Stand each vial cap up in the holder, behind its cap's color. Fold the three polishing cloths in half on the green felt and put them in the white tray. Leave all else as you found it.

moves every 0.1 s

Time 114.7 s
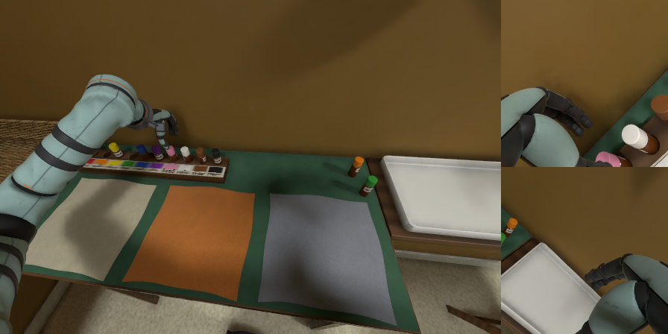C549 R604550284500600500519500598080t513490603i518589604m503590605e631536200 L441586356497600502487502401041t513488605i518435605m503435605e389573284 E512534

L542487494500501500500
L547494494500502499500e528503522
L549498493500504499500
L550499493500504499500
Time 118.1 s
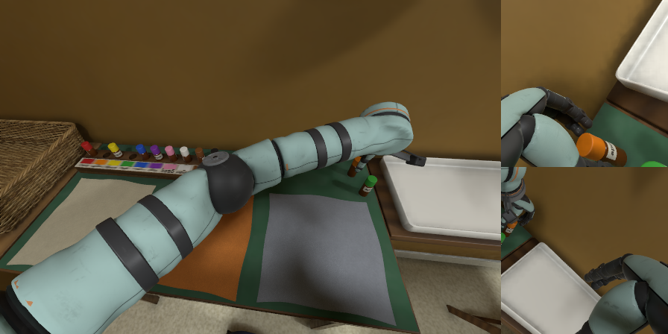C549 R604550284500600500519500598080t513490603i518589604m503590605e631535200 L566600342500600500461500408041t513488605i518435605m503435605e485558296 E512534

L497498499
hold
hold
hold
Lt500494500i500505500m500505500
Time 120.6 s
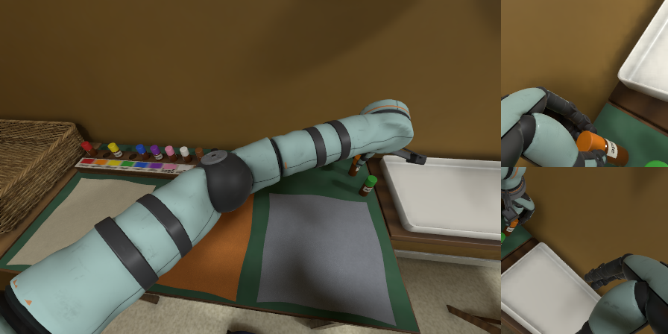C549 R604550284500600500519500598080t513490603i518589604m503590605e631535200 L566598342500600500461500408015t513475604i518447605m503448605e485558296 E512534

L498476498
L498469499
L495462499
L489459500
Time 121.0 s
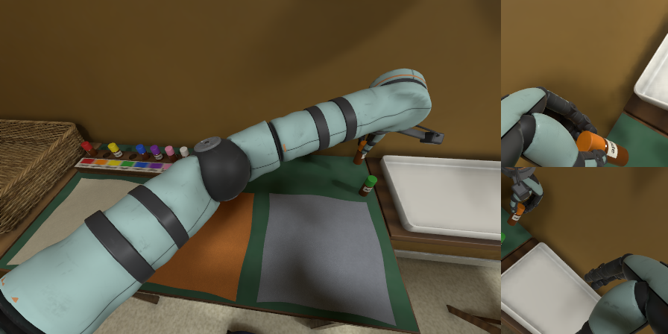C549 R604550284500600500519500598080t513490603i518589604m503590605e630535200 L564584342500600500461500408015t513475604i518447605m503448605e484552298 E512534

L475466502t500490498m501505498
L461475503500499500500t500488497i499508498e465499520
L452487505500498500500t500486496i499509497m501506497e458505520
L449495505500497500500t501485495e457509517
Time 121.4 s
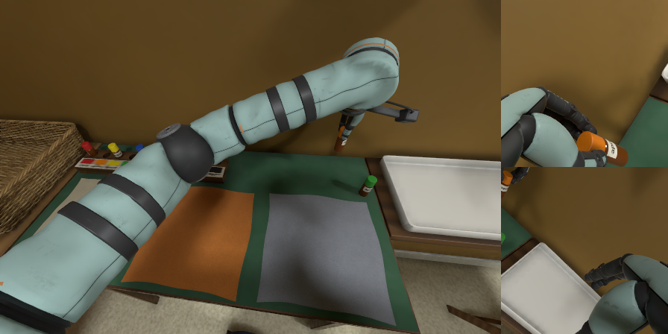C549 R604550284500600500519500598080t513490603i518589604m503590605e631535200 L548576344501600501463502407015t513475604i517448605m504448605e470552305 E512534

L449498505
L450500505499497501500
L450500505499496501500
L449499505500497501500
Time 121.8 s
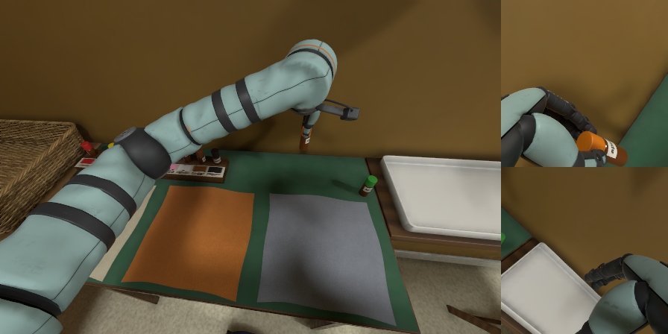C549 R604550284500600500519500598080t513490603i518589604m503590605e631536200 L526575346501600502467502406015t513475604i517448605m504448605e450556310 E512534

L448499505500497501500
L449499505499497501500
L449500506499497501500
L449500506500496501500
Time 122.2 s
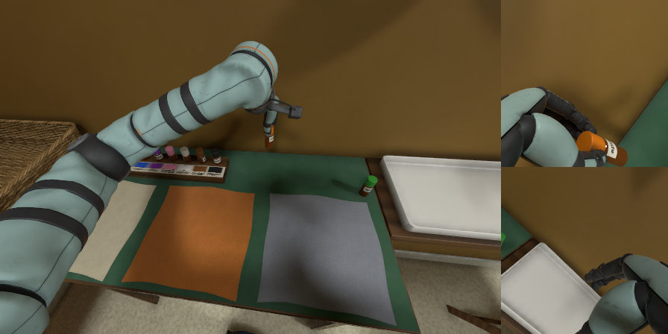C549 R604550284500600500519500598080t513490603i518589604m503590605e631536200 L504575349500600502471502404015t513475604i517448605m504448605e431557310 E512534

L449499505500496500500
L449499505500497500500
L449500505499497501500
L449499505499497501500
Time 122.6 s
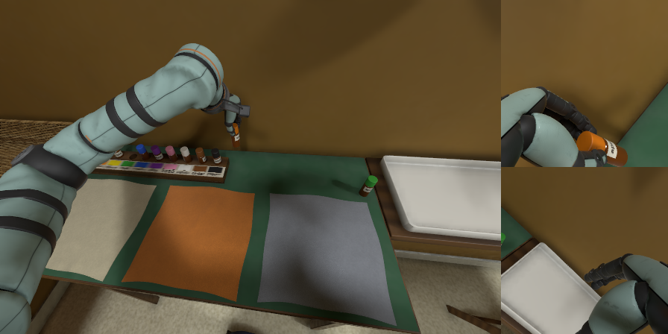C549 R604550284500600500519500598080t513490603i518589604m503590605e631536200 L482576351500600502476502403015t513475604i517448605m504448605e412558305 E512534

L450499506500497500500e465503482
L450499506500497500500e467503481
L450499505500497501500e469500480
L450499505500497501500
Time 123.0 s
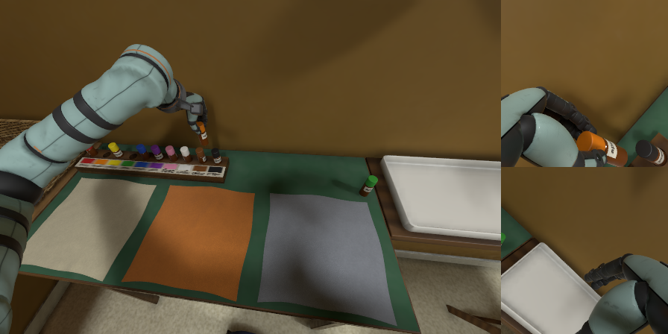C549 R604550284500600500519500598080t513490603i518589604m503590605e631536200 L461576354500600503480502402015t513475604i517448605m504448605e397558296 E512534

L450498505501496500500
L450498505501496500500
L450499505500497501500
L450499505500497501500
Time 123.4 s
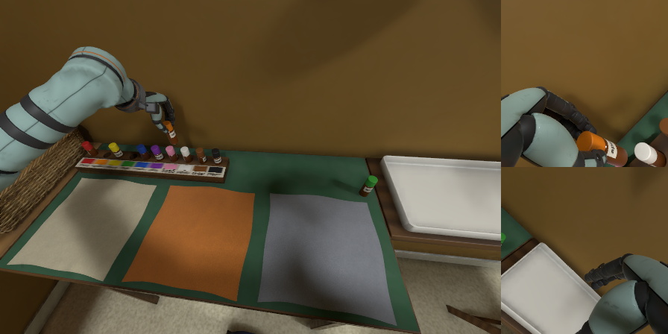C549 R604550284500600500519500598080t513490603i518589604m503590605e631536200 L439576357500600503485503401015t513475604i517448605m504448605e385555285 E512534

L450499505500497500500e482498478
L450498505501497500500
L451499505501496501500
L451499505500496501500
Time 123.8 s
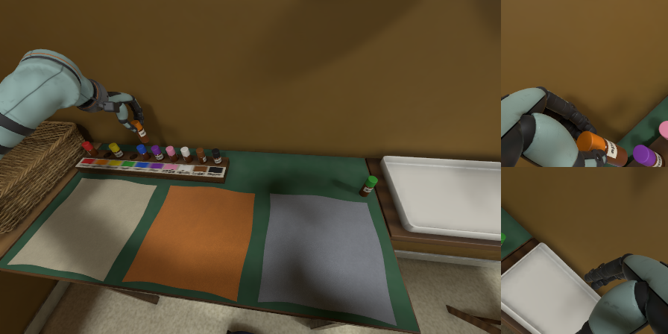C549 R604550284500600500519500598080t513490603i518589604m503590605e631536200 L417576359499600504490504401015t513475604i517448605m504448605e377553275 E512534

L451498505500497501500
L451498505501497501500
L450499505
L450500505500498500500
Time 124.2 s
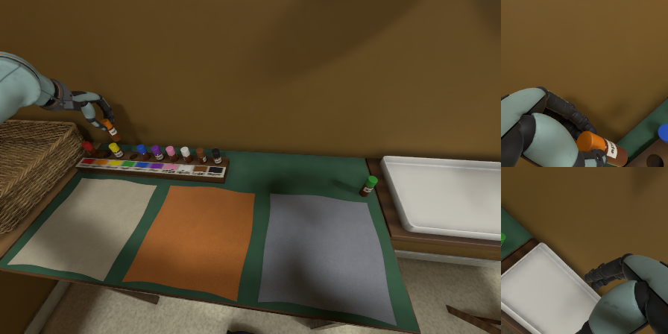C549 R604550284500600500519500598080t513490603i518589604m503590605e631536200 L395576362499600504493504400015t513475604i517448605m504448605e373551269 E512534

L452504504e499507497
L457510504e501512500
L470520503
L484528501
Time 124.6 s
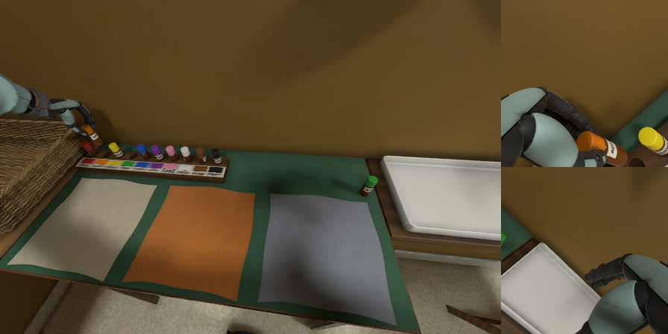C549 R604550284500600500519500598080t513490603i518589604m503590605e631536200 L379583364500600504494504400015t513475604i517448605m504448605e373554268 E512534

L494527499
L499522498
L501514499t500491497i500506498m500504498
L501507499
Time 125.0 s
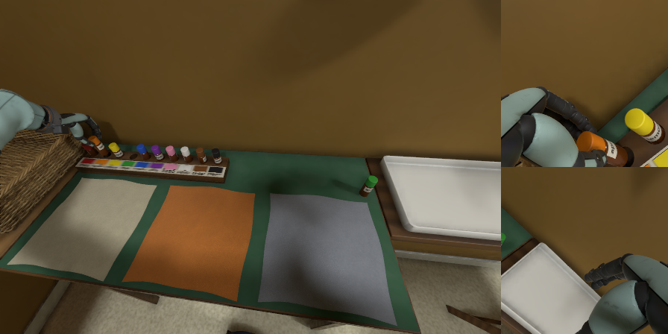C549 R604550284500600500519500598080t513490603i518589604m503590605e631536200 L378592364499600504494504400015t513476604i518448605m504448605e373560267 E512534

L501502499t500491498m500504499
Lt500490498
hold
hold
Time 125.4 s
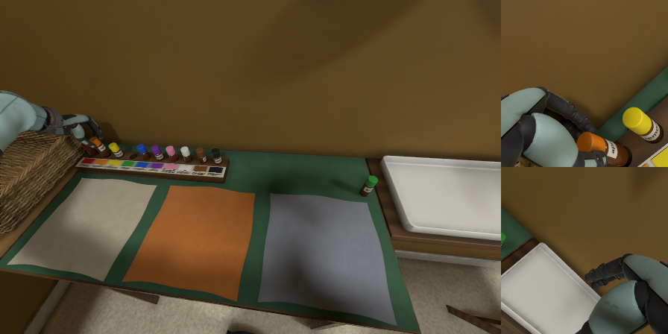C549 R604550284500600500519500598080t513490603i518589604m503590605e631535200 L378593364499600504494504400015t513476604i518448605m504448605e373560267 E512534

hold
hold
L501498499
L502498499
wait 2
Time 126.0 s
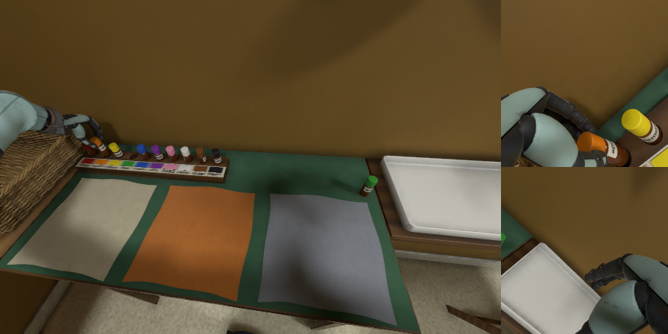C549 R604550284500600500519500598080t513490603i518589604m503590605e631535200 L379592364499600504494504400015t513476604i518448605m504448605e373560267 E512534

hold
L500499498
L499500498
L499502498
L499503499
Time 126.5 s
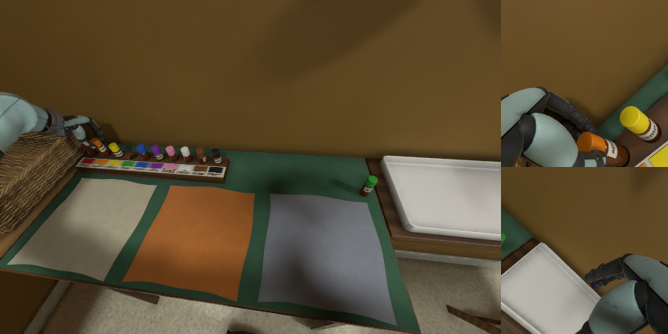C549 R604550284500600500519500598080t513490603i518589604m503590605e631535200 L378594364499600504494504400015t513476604i518448605m504448605e373561266 E512534

L500503499
L500504499
L500504498
L500503498
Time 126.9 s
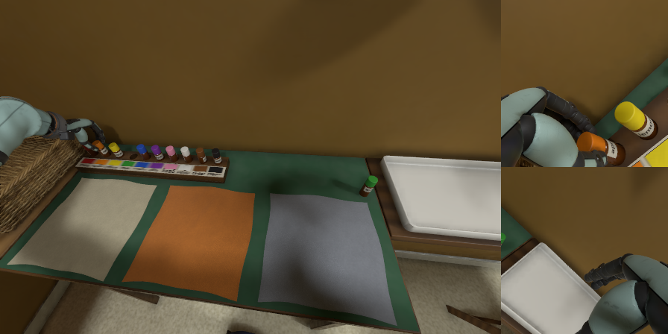C549 R604550284500600500519500598080t513490603i518589604m503590605e631535200 L378596364499600504494504400015t513476604i518448605m504448605e373562266 E512534

L500503499
L500504499
L500504499
L500504499
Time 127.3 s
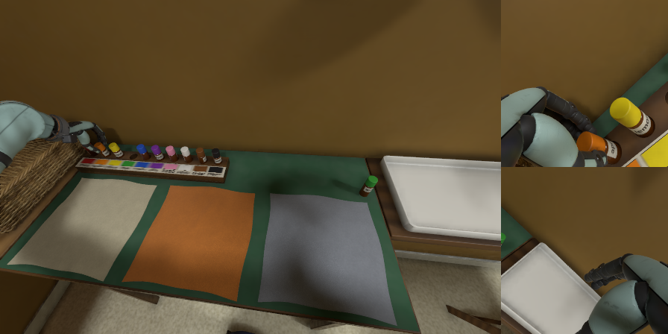C549 R604550284500600500519500598080t513490603i518589604m503590605e631536200 L378598364499600504494504400015t513476604i518448605m504448605e374563266 E512534

L500503499
L500498499t501487496i500507498m500505498
hold
hold
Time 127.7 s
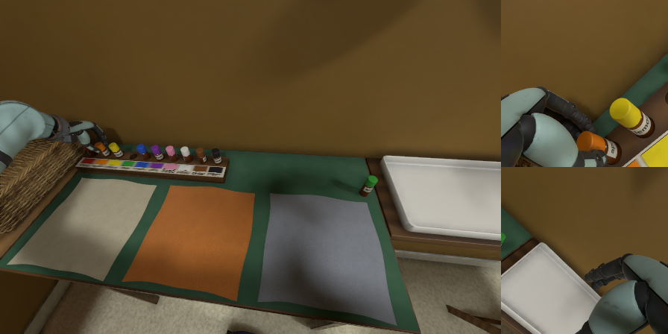C549 R604550284500600500519500598080t513490603i518589604m503590605e631535200 L378598364499600504494504400015t513475604i518448605m503448605e374563266 E512534

hold
hold
hold
Lt501489497i499507498
Lt500495499i500503499m500502499
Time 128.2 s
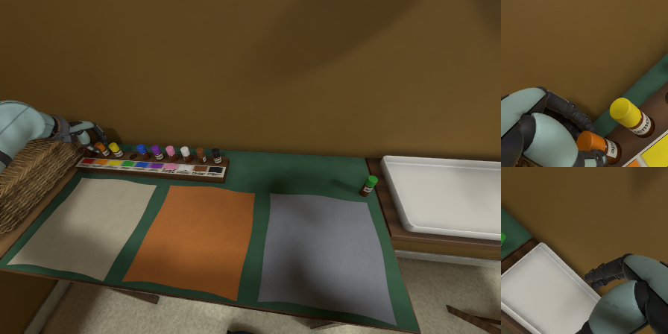C549 R604550284500600500519500598080t513490603i518589604m503590605e631535200 L378598364499600504494504400015t513475604i518447605m503448605e374563266 E512534

Lt500501500i500499500m500499500
L500499498t500501500
Lt500502500i500498500m500498500
Lt500502500i500498500m500498500
